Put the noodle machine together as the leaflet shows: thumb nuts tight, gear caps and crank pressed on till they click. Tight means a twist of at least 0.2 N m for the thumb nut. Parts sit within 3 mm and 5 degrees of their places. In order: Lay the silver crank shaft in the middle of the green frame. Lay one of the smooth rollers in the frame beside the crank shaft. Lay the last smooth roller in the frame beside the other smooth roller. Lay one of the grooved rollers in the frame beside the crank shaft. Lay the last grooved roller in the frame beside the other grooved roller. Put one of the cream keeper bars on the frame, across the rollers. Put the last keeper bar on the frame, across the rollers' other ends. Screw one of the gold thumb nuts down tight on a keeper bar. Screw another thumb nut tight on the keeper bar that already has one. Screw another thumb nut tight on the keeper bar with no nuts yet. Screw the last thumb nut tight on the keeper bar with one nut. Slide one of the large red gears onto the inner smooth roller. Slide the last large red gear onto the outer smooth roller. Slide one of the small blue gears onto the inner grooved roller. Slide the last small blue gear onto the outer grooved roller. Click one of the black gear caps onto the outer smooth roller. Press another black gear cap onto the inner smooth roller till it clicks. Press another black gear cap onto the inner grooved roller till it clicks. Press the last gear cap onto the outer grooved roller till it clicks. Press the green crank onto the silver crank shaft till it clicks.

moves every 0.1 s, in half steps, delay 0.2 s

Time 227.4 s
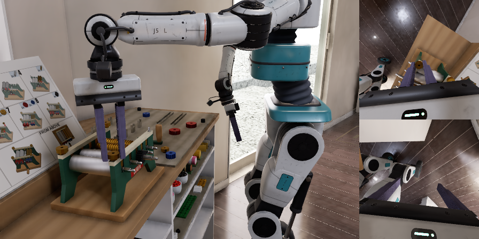C517 R570642627527594481512516598128e571519681 L460573418500600500402500479025e534506431

L498500499500604500500
L498500499500604500500
L498500499500604500500e501490498
L498500499500602500500
L497500498500602500500
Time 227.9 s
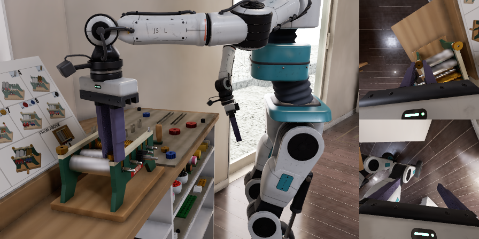C517 R570642627527594481512516598128e571519681 L460573418500600500429500570025e534505431

L497500498500604500500
L496500499502604501500
L497500501502602501500
L497500501502602501500
L497500501502604501500
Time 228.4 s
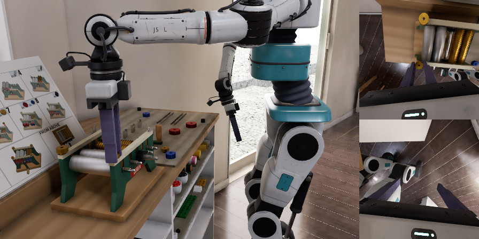C517 R570642627527594481512516598128e571519681 L460573417501600500519500598026e534504431

L497500501502604501500
L497500501502604501500
L497500501502604501500e498492499
L497500501500602500500
L499500502500602500500
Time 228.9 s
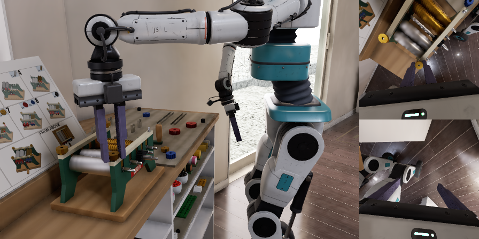C517 R570642627527594481512516598128e571519681 L460573417500600500592500538026e534504431

L499500502500604500500
L499500502500604500500
L499500502500604500500
L499500502500604500500
L499500502500596500510
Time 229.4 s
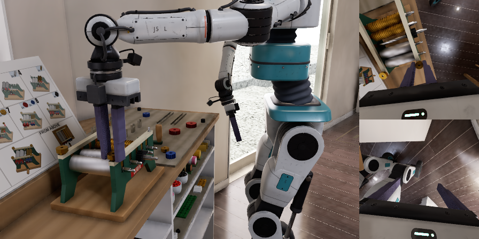C517 R570642627527594481512516598128e571519681 L460573417500600500577500436025e534503430

L500500500500562500508
L500500500500520500500
L500500500500464500500
L500500500500418500500e496496499
L500500500500400500500
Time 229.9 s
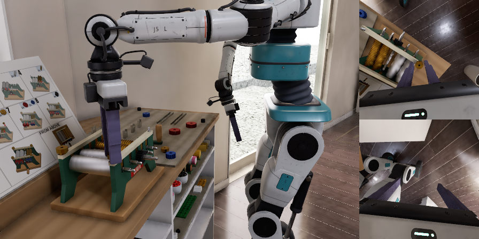C517 R570642627527594481512516598128e571519681 L460573418500600500543500410034e534503430

L501498498500396500500
L501500498500396500500
L500502500500396500500
L500502500500398500500
L500500500500398500500
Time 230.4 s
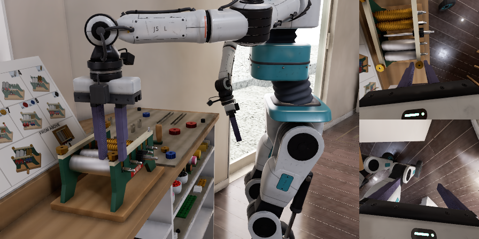C517 R570642627527594481512516598128e571519681 L460573417500600500600500493033e534504430

L502500501500396500500e498498499
L502500501500396500500
L500498500500396500500
L500500500501396498500
L500500500500398500500
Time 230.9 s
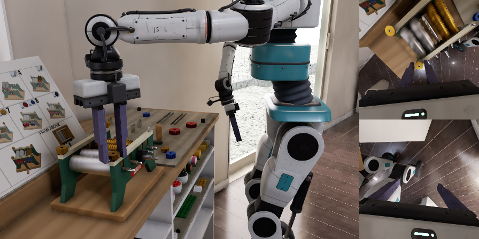C517 R570642627527594481512516598128e571519681 L460573417500600500568500573033e534504430

L500500500500398500500
L500500500500396500500e500496500
L500500500500396500500
L498500499500398500500
L500502500500398500500
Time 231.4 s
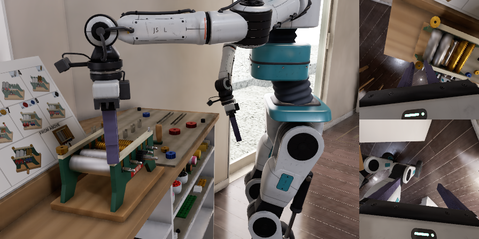C517 R570642627527594481512516598128e571519681 L460573417500600500467500594033e534504431

L499500502500396500500
L500500500500396500500
L500500500500398500500
L502500501500398500500
L500500500500396500500e501494498
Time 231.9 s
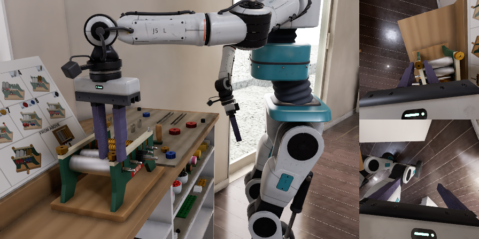C517 R570642627527594481512516598128e571519681 L460573417500600500406500534033e533505431

L500500500500396500500
L501498498500396500500
L500500500500398500500
L500500500500398500500
L500500500500404500466
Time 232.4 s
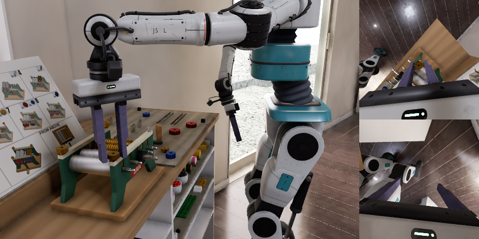C517 R570642627527594481512516598128e571519681 L460573417500600500420500440033e533505431

L500500500499436502500
L500500500499472502500
L500500500500492500500
hold
hold
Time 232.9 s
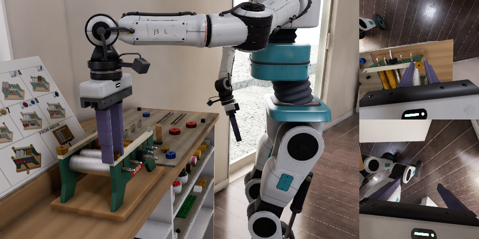C517 R570642627527594481512516598128e571519681 L460573418500600500468500405026e534506431

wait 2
L500500500500546500500
L500500500500590500500
L500500500500604500500
L498500499500606500500
L498500499500606500500e498492499
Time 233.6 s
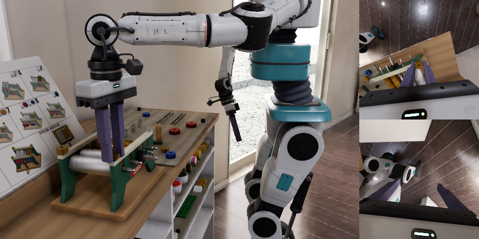C517 R570642627527594481512516598128e571519681 L460573418500600500438500421025e534506431

L498500499500604500500
L498500499500606500500
L498500499500606500500
L498500499500606500500
L498500499500606500500
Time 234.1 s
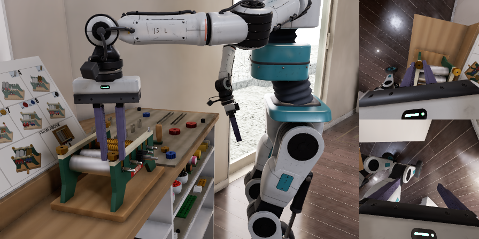C517 R570642627527594481512516598128e571519681 L460573418500600500401500510025e534505431

L498500499500606500500
L498500499500604500500
L498500499500604500500e496492499
L498500499500606500500
L498500499500606500500
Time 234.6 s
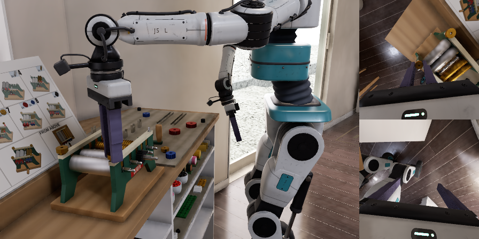C517 R570642627527594481512516598128e571519681 L460573418500600500456500590025e534505431

L498500499500606500500
L497500501500606500500
L497500501500606500500
L497500501500606500500
L497500501500606500500
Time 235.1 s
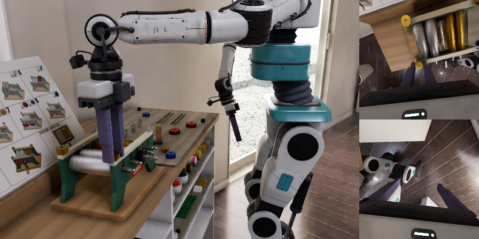C517 R570642627527594481512516598128e571519681 L460573417500600500553500585025e534504431

L497500501500606500500
L497500501500606500500e498492499
L497500501500606500500
L499500502500600500500
L499500502500562500500
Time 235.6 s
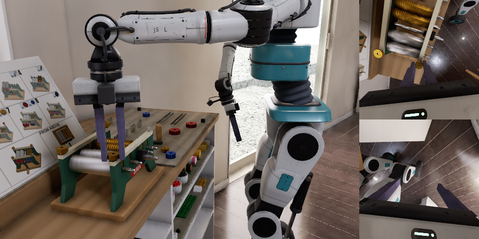C517 R570642627527594481512516598128e571519681 L460573417500600500600500501025e534504430

L498500499500522500500
hold
hold
L498500499500524500500
L498500499502542501500
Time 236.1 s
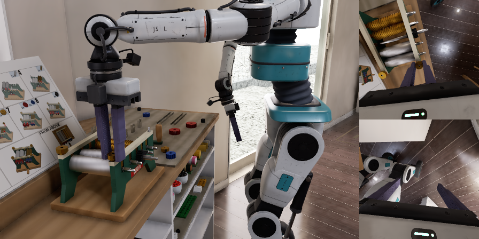C517 R570642627527594481512516598128e571519681 L460573418500600500589499455024e534503430

L498500499500532500500
L498500499500514500500
hold
hold
L500500500500504500511
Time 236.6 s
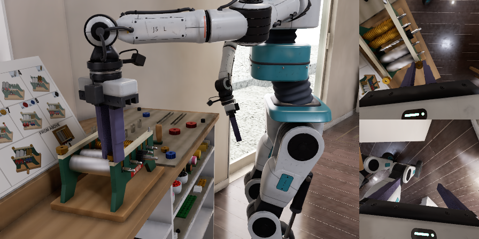C517 R570642627527594481512516598128e571519681 L460573417501600500579500439024e533503431

hold
hold
hold
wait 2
L500500500
hold
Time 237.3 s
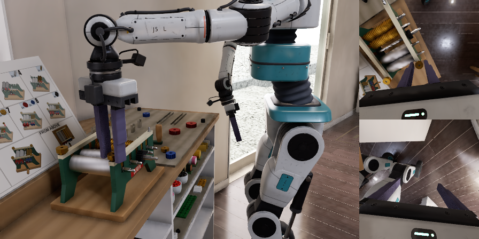C517 R570642627527594481512516598128e571519681 L460573417501600500578500437035e533503431

hold
L500474500
L499448502500498500504
L502436508499486502500
L504434519500472500500
L506442533502466501500
L509456547502464501500
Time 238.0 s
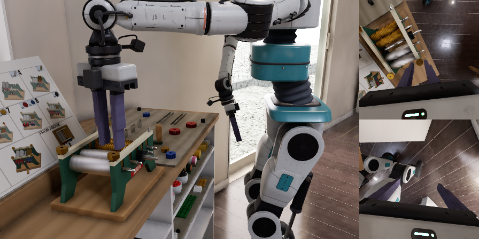C517 R570642627527594481512516598128e571519681 L460562419500600500582500443035e534500429

L512470557503464499500
L512478564503464499500
L515486568503464499500e512494493
L516492573503464499500e508496496
L517500574503464499500e508496496
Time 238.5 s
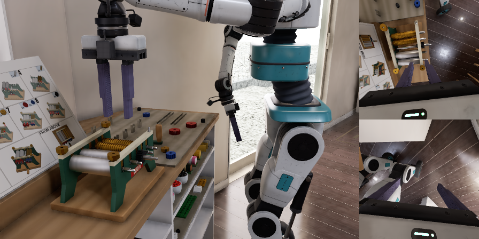C517 R570642627527594481512516598128e571519681 L463552433499600501597502475039e538498427

L517506574503464499500e507502497
L517512574503464499500
L519518576503464499500
L517524574503462499500
L518528573501462498500
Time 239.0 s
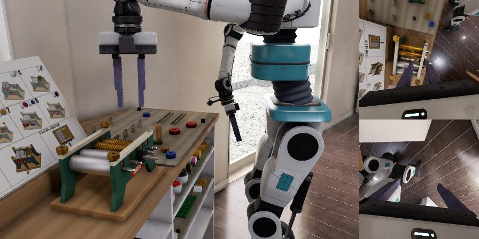C517 R570642627527594481512516598128e571519681 L467553452498600501600502505039e539498427

L519534571501464498500
L519538571501464498500
L522542568501464498500
L523546566501464498500
L522552563501464498500
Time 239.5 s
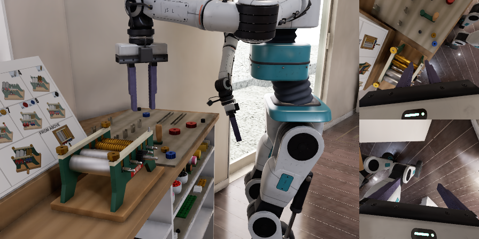C517 R570642627527594481512516598128e571519681 L473561472498600501592502540039e536503429

L522556561501464498500
L523560559499464497500
L524564557499464497500
L523568555501464498500
L522566549500466500500e488530521
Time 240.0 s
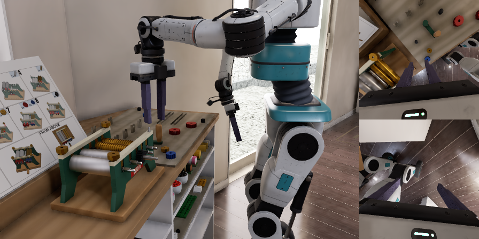C517 R570642627527594481512516598128e571519681 L480578491499600500570500571039e530513436

L519554537500472500500
L513536523500482500500
L508520513500490500500
L504510505
hold
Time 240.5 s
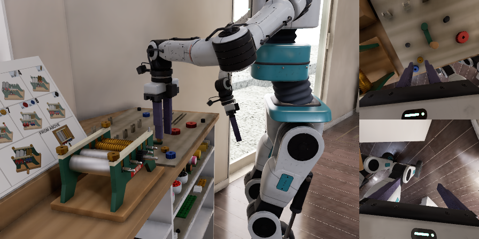C517 R570642627527594481512516598128e571519681 L485592501500600500551500586039e528519440

L500500500
hold
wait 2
L500516500500498500500
L500532500
L498542499
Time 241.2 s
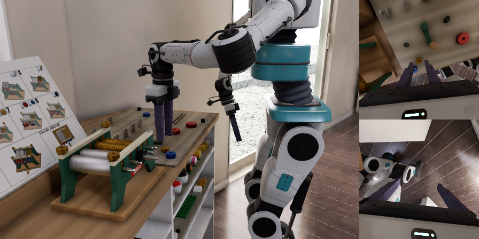C517 R570642627527594481512516598128e571519681 L485593502500600500549500587039e528520441

L498544499502500501500
L500538500
L500526500
L500514500
hold
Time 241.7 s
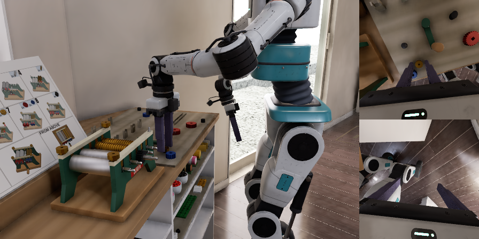C517 R570642627527594481512516598128e571519681 L485604502500600500549500587039e529524442

hold
L500498500500500500461
hold
L500500500
hold
hold
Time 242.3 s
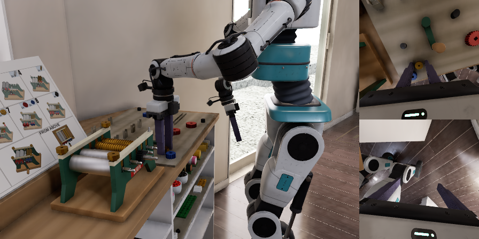C517 R570642627527594481512516598128e571519681 L485605502500600500549500587038e529524442

hold
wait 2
L500474500
L500448500500496500500
L499442497501482498500
L499446494501470498500
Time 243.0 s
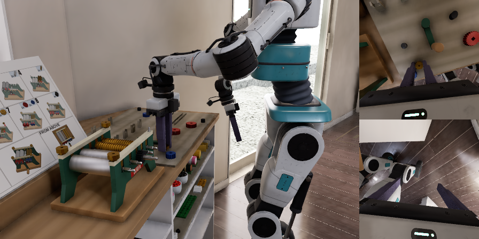C517 R570642627527594481512516598128e571519681 L485601501499600500548500587025e529523441

L498450489499464497500
L497456486499464497500
L498460484500464500500
L498462482500462500500
L496462481501462498500
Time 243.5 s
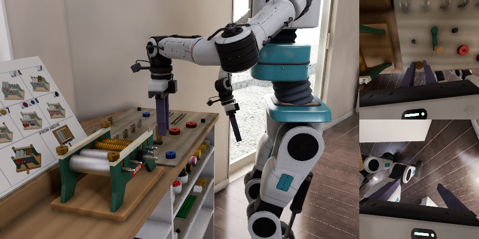C517 R570642627527594481512516598128e571519681 L485587499501600501521499598025e529518439

L497464479499464497500
L496468478498464499500
L494470477498464499500
L492470476500464500500e505478489
L495470475500462500500
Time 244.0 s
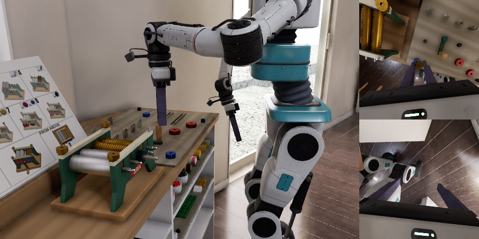C517 R570642627527594481512516598128e571519681 L484577493501600501485499599025e531515436

L495472472500462500500
L495474472498464499500
L493476471498464499500
L492478468500464500500
L492480466500464500500
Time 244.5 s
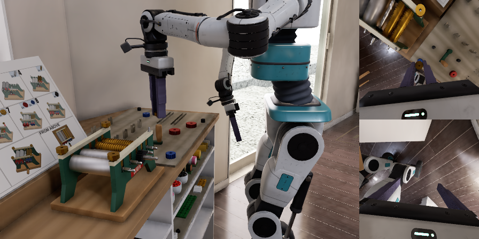C517 R570642627527594481512516598128e571519681 L482569485501600500448500585025e534509432

L491482463500462500500
L490486462499464502500
L489490459497464501500
L488496453497464501500
L487500448499464502500
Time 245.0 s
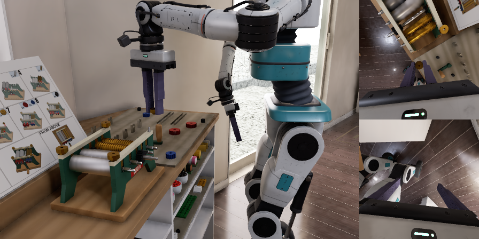C517 R570642627527594481512516598128e571519681 L479565476500600500424500565025e537506429

L487506455500472500500
L491508467500482500500
L495506479499490502500
L497502491499494502500
L499500497
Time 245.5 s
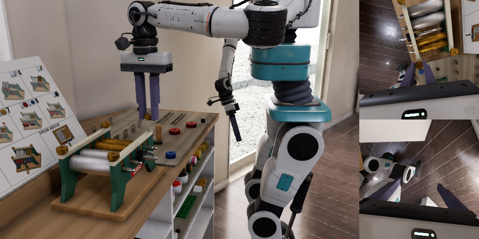C517 R570642627527594481512516598128e571519681 L476566464500600500410500543025e540505427

hold
L500500500
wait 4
L500508500
L499516502
L500520500501500498500
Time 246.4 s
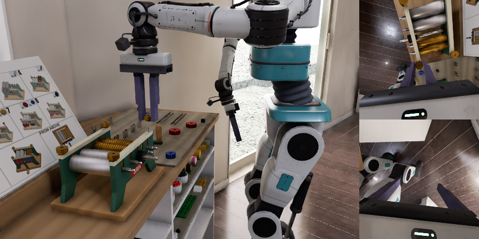C517 R570642627527594481512516598128e571519681 L476566464500600500409500541025e541504426

L500518500
L500516500
L502514501
L502510501
L500508500
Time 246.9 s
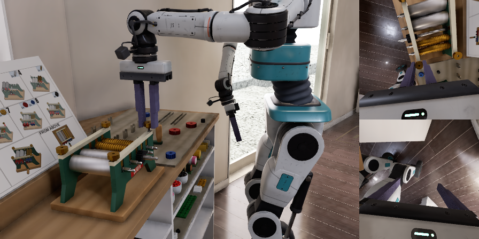C517 R570642627527594481512516598128e571519681 L476571464501600500409500541025e541506427

hold
hold
L499500502500542500500
L499500502502586501500
L500500500502600501500
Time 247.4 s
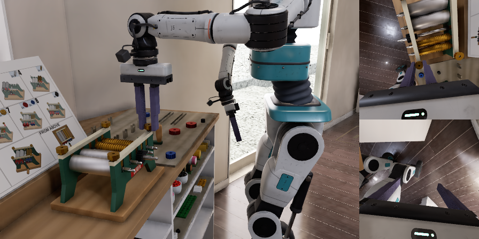C517 R570642627527594481512516598128e571519681 L476572464501600500411500545025e541506427

L500500500500598500500
L500500500502598501500
L500500500502600501500e502490497
L500500500502600501500
L500500500502600501500
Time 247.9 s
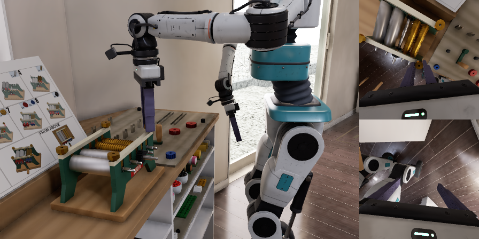C517 R570642627527594481512516598128e571519681 L476572464500600500484500599025e541506427

L500500500502600501500
L500500500502598501500
L500500500502598501500
L500500500502600501500
L500500500500600500500
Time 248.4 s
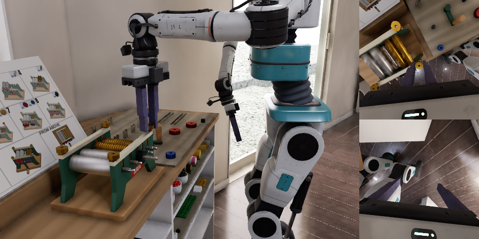C517 R570642627527594481512516598128e571519681 L476572464500600501571500571025e541505426

L500500500500600500500
L500500500500600500500
L500500500500600500500
L500500500502600501500e498490499
L500500500502598501500
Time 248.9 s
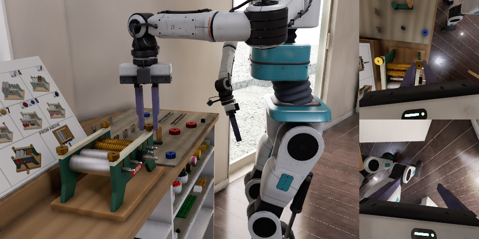C517 R570642627527594481512516598128e571519681 L476572464501600500598500483025e541505426

L500500500502598501500
L499500502502600501500
L499500502502600501500
L499500502502600501500
L499500502502600501500
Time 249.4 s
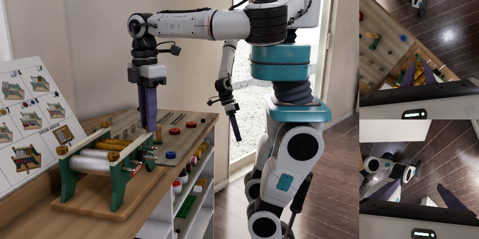C517 R570642627527594481512516598128e571519681 L476572464501600500543500410025e541504426

L499502502502594501510
L499502502502562501508
L499502502502520501500
L499502502502464501500
L500500500502418501500
